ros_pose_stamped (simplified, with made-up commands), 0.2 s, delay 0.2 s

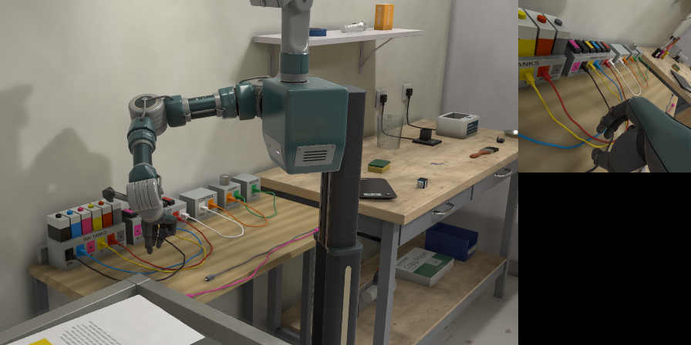R 418 -47 90, 5 -12 -99, -52 -85 7, 21, tips 15 29 125, 23 65 125, 6 64 125, -10 40 66, -21 39 60. Base. Camera 601 1446 746, -29 -91 -29, -95 30 2
pose: {position: {x: 0.4178, y: -0.0466, z: 0.0904}, orientation: {x: 0.961, y: -0.270, z: 0.041, w: 0.049}}
gripper: {position: 0.0210}
thumb: {thumb_x: 0.0152, thumb_y: 0.0286, thumb_z: 0.1245}
index: {index_x: 0.0232, index_y: 0.0649, index_z: 0.1252}
middle: {middle_x: 0.0064, middle_y: 0.0642, middle_z: 0.1252}
ring: {ring_x: -0.0097, ring_y: 0.0402, ring_z: 0.0661}
little: {little_x: -0.0212, little_y: 0.0389, little_z: 0.0596}
base: {forward: 0.0000, left: 0.0000, turn_left: 0.000}

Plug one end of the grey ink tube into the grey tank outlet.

pose: {position: {x: 0.3800, y: -0.0337, z: 0.0831}, orientation: {x: 0.988, y: -0.141, z: 0.047, w: 0.038}}
gripper: {position: 0.0209}
thumb: {thumb_x: 0.0147, thumb_y: 0.0282, thumb_z: 0.1244}
index: {index_x: 0.0231, index_y: 0.0656, index_z: 0.1251}
ring: {ring_x: -0.0098, ring_y: 0.0402, ring_z: 0.0655}
little: {little_x: -0.0210, little_y: 0.0389, little_z: 0.0596}
base: {forward: 0.0000, left: 0.0001, turn_left: 0.000}
